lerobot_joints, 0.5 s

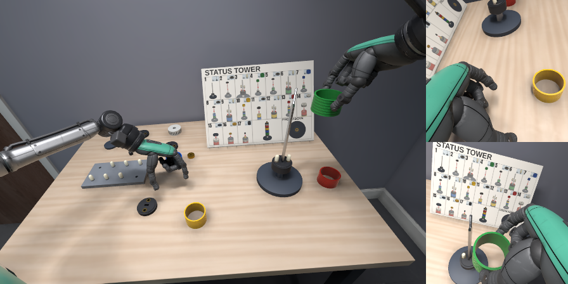R joints 86 29 -49 87 70 -80 42, 608 -37 1070, -10 40 -91, 97 24 0, 37, tips 15 11 124, 15 79 125, 7 45 64, -10 42 58, -21 41 52. L joints 48 77 -47 95 117 -62 -33, 468 318 835, -26 -26 -93, -74 67 2, 49, tips 15 -3 124, 15 -90 126, 7 -44 75, -10 -41 66, -21 -39 60. Torso joints 202. Base. Head 22 28. Camera 162 34 1263, 72 33 -61, 37 -93 -7
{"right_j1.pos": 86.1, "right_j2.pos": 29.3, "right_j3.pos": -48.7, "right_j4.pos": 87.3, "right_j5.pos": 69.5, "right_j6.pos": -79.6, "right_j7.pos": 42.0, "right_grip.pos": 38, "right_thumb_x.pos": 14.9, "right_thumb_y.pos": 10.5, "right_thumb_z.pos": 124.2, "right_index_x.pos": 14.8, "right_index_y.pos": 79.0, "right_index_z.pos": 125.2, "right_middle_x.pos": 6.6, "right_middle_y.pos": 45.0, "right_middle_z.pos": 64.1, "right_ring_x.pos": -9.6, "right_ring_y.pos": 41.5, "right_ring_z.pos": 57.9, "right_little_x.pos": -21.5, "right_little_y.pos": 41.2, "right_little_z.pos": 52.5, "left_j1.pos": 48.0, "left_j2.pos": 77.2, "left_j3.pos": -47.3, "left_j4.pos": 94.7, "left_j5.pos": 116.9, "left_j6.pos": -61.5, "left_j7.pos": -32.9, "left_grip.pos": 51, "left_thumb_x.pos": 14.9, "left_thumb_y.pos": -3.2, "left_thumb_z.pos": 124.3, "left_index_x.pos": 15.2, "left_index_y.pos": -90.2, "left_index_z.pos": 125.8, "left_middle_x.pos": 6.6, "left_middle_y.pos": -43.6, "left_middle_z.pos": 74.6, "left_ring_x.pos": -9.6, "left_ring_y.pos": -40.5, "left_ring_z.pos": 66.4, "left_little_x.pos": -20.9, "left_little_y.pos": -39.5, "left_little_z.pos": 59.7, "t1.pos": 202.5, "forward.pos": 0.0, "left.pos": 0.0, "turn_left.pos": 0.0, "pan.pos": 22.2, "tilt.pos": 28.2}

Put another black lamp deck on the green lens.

{"right_j1.pos": 93.8, "right_j2.pos": 20.6, "right_j3.pos": -49.3, "right_j4.pos": 71.6, "right_j5.pos": 68.9, "right_j6.pos": -80.1, "right_j7.pos": 36.8, "right_grip.pos": 22, "right_thumb_x.pos": 15.8, "right_thumb_y.pos": 17.6, "right_thumb_z.pos": 123.6, "right_index_x.pos": 15.9, "right_index_y.pos": 72.3, "right_index_z.pos": 124.5, "right_middle_x.pos": 6.6, "right_middle_y.pos": 45.1, "right_middle_z.pos": 64.0, "right_ring_x.pos": -9.8, "right_ring_y.pos": 41.0, "right_ring_z.pos": 58.0, "right_little_x.pos": -20.7, "right_little_y.pos": 40.4, "right_little_z.pos": 53.2, "left_j1.pos": 46.1, "left_j2.pos": 76.0, "left_j3.pos": -46.1, "left_j4.pos": 81.4, "left_j5.pos": 123.3, "left_j6.pos": -80.3, "left_j7.pos": -58.6, "left_grip.pos": 50, "left_thumb_x.pos": 15.0, "left_thumb_y.pos": -3.2, "left_thumb_z.pos": 124.0, "left_index_x.pos": 15.2, "left_index_y.pos": -90.3, "left_index_z.pos": 125.8, "left_middle_x.pos": 6.6, "left_middle_y.pos": -43.5, "left_middle_z.pos": 74.6, "left_ring_x.pos": -9.7, "left_ring_y.pos": -40.6, "left_ring_z.pos": 66.6, "left_little_x.pos": -20.7, "left_little_y.pos": -39.5, "left_little_z.pos": 59.7, "t1.pos": 202.4, "forward.pos": 0.0, "left.pos": 0.0, "turn_left.pos": 0.0, "pan.pos": 22.1, "tilt.pos": 28.2}
